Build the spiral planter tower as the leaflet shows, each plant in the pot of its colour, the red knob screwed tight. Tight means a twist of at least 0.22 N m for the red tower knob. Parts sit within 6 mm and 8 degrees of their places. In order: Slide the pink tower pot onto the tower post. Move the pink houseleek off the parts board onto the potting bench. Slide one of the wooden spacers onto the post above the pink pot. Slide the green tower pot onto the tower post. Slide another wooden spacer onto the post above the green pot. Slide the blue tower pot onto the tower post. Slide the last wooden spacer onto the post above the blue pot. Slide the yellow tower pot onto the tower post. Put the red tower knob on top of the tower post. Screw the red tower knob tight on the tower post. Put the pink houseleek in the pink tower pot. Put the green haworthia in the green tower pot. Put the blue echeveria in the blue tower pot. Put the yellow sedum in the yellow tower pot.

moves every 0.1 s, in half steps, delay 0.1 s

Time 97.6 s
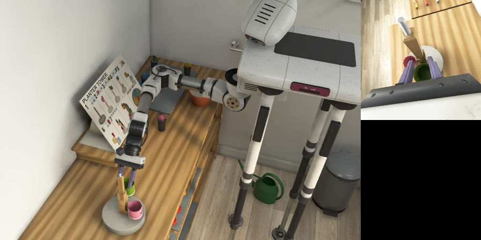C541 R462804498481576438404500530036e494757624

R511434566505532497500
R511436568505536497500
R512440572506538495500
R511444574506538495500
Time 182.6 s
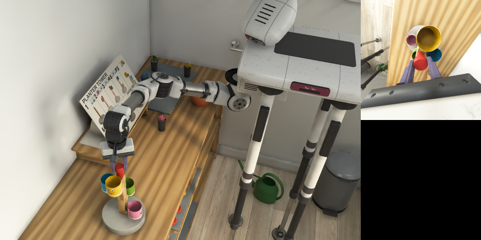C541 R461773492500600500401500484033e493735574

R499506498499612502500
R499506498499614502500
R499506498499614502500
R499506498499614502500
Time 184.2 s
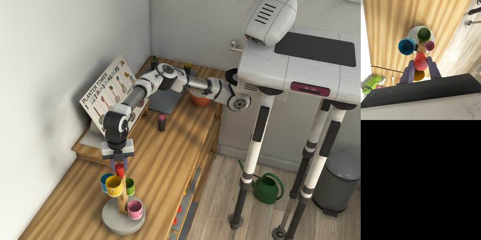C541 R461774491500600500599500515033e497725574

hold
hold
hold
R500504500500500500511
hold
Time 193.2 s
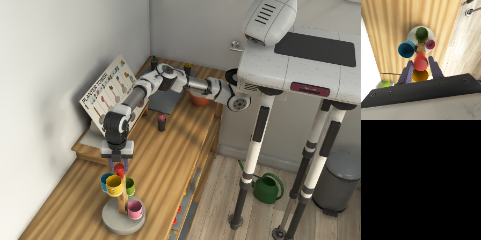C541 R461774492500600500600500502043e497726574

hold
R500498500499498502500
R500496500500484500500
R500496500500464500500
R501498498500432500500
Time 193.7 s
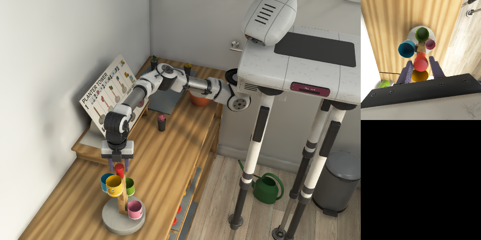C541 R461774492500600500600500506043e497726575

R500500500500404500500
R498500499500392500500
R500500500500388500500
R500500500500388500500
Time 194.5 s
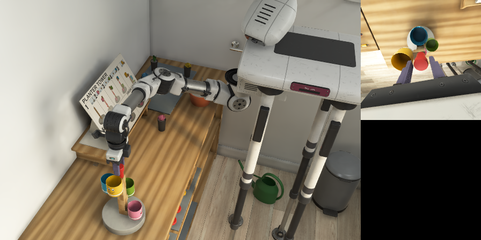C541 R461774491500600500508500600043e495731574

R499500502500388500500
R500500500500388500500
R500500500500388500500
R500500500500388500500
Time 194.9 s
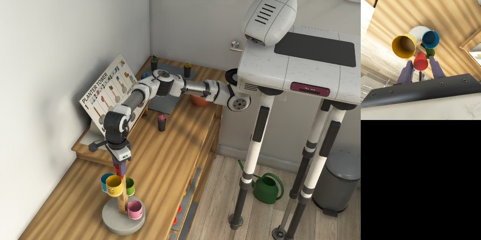C541 R461774492500600500434500575043e494733574

R500500500500388500500
R500500500500388500500
R500502500500388500500
R500502500502388501500
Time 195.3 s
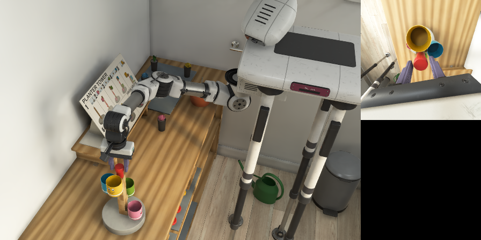C541 R461774492500600500400500503043e494735574

R500500500502388501500
R501498498500388500500
R500500500500388500500
R500500500500388500500
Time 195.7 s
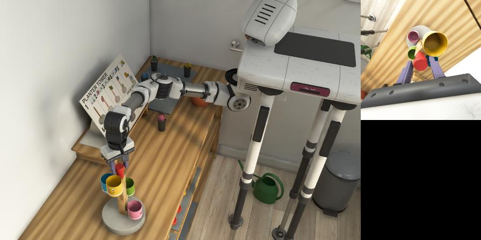C541 R461774491500600500429500430043e493737574

R500500500500388500500
R500500500502388501500
R500500500502388501500
R500500500501388498500
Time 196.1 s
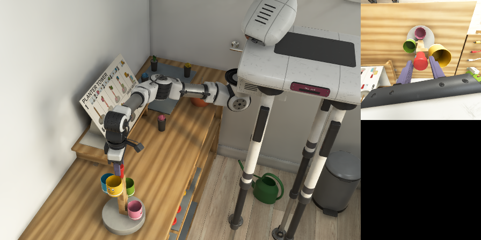C541 R461774492500600500501500400043e493738574

R500500500501390498500
R500500500500406500500
R501500498499426502500
R500500500500458500500
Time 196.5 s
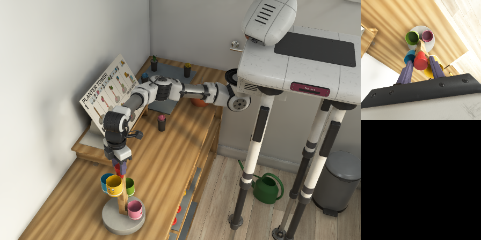C541 R461774492500600500570500429043e493739574

hold
hold
hold
R500500500500500500460
R500500500500500500460
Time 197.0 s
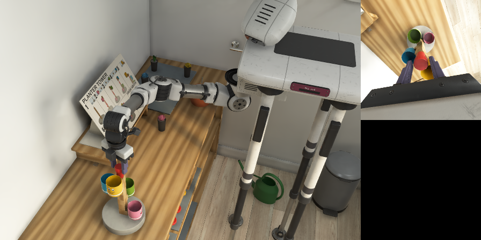C541 R461774492500600500582500443043e493739573

R500500500500500500460
R500500500500500500464
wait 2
R500504500
R500510500
R500512500500508500500
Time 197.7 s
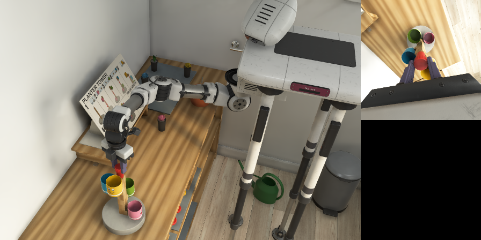C541 R461774492500600500582500443033e493739573

R500512500500524500500
R500512500500550500500
R500512500500578500500
R500512500500596500500e498508501
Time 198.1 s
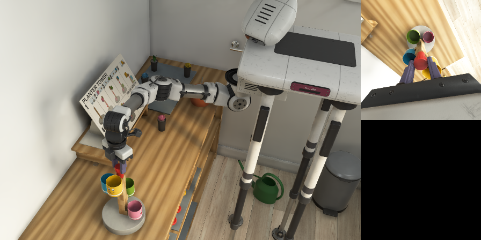C541 R461774492500600500571500429033e493739574

R500512500500602500500
R500512500500604500500
R500512500500604500500
R501512498500604500500
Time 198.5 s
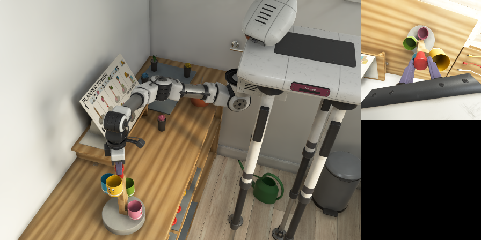C541 R461774492500600500508500400033e493739574

R501512498500602500500
R501512498500602500500
R501512498500604500500
R501512498500604500500
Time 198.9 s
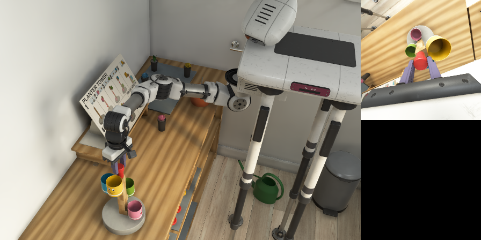C541 R461774492500600500439500421033e493738574

R501512498500604500500
R501512498500604500500
R501512498500604500500
R501512498500602500500
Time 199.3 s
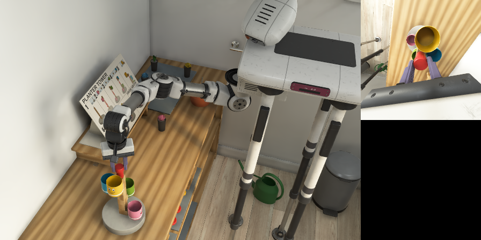C541 R461774492500600500401500483033e493736574

R501512498499602502500
R499512498499604502500
R499512498500604500500
R499512498500596500500
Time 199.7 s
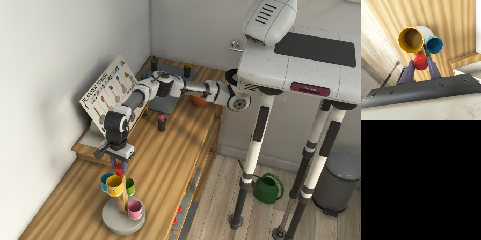C541 R461774492500600500415500553033e494734574

R499512498500582500500
R498512499500558500500
R498512499500530500500
hold
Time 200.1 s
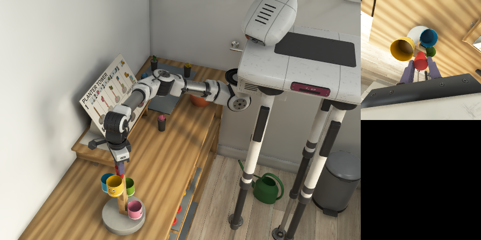C541 R461774492500600500458500591033e494732574

hold
R498512499500516500500
R498512499500538500500
R498512499500570500500
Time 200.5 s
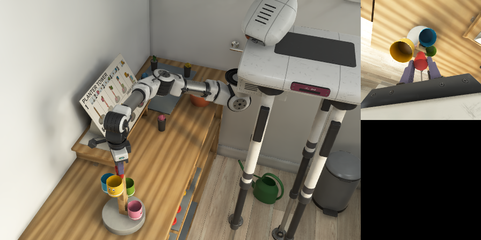C541 R461774492500600500465500594033e494732574

R498512499499594502500
R498512499499594502500
R498512499500576500500
R498512499500544500500
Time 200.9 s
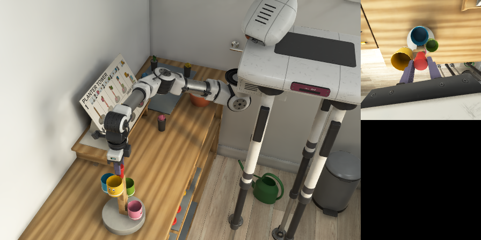C541 R461774492500600500522500598033e495730574

hold
hold
hold
R498512499500516500500
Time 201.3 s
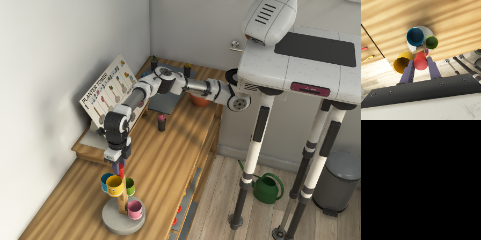C541 R461774492500600500540500592033e495730574

R498512499500538500500
R498512499498570499500
R498512499498594499500e498500506
R498512499500594500500
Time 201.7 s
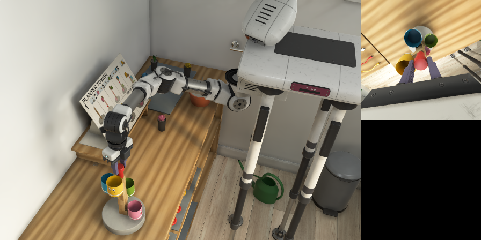C541 R461774491500600500562500578033e496729574

R498512499500576500500
R500512500500544500500
hold
R500512500500504500500
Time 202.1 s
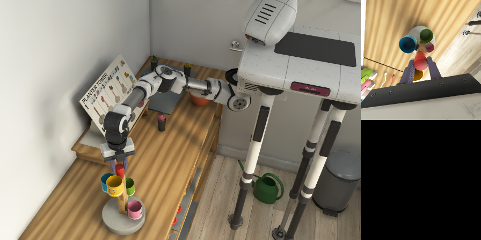C541 R461774491500600500593500537033e496728574

hold
hold
R500512500500516500500
R500512500500534500500
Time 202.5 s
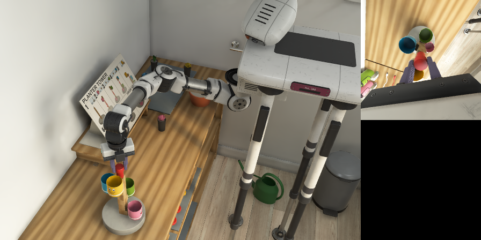C541 R461774491500600500594500535033e496728574

R500512500500550500500
R500512500500554500500
R500512500500538500500
hold
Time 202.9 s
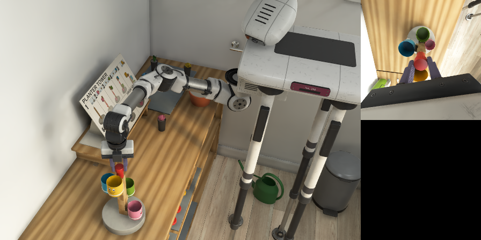C541 R461774491500600500600500505033e497726574

hold
hold
R500512500500500500510
hold
hold
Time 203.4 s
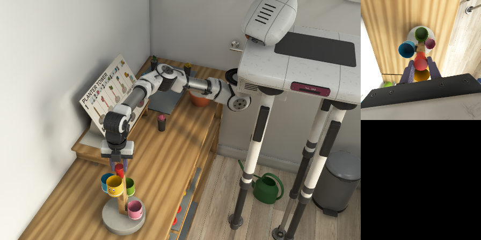C541 R461774491500600500600500498033e497726574

hold
R499494502499492502500
R499488502499476502500
R498488499500448500500
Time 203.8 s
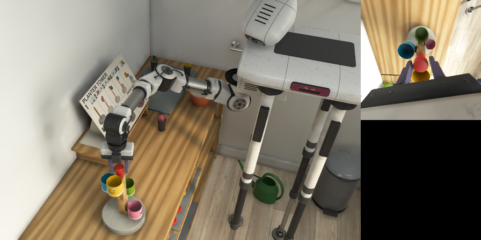C541 R461775492500600500600500501043e496727575

R498494499501418498500
R500500500500396500500
R502502501500388500500
R500502500500386500500
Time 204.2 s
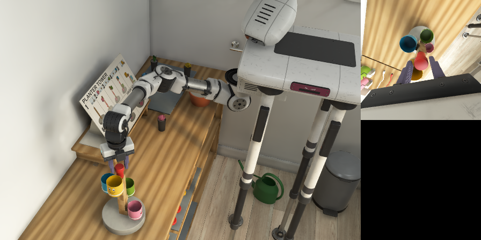C541 R461774491500600500586500551043e496728575

R500500500500388500500
R500500500500388500500
R500500500502388501500
R500500500502386501500
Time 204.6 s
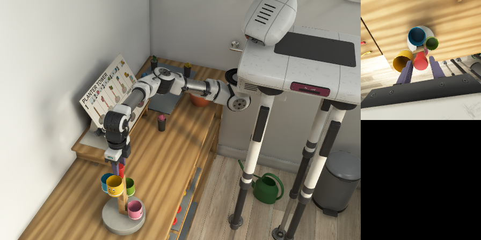C541 R461774492500600500521500598043e495731575

R500500500500386500500
R500502500500388500500
R500502500500388500500
R501500498500386500500
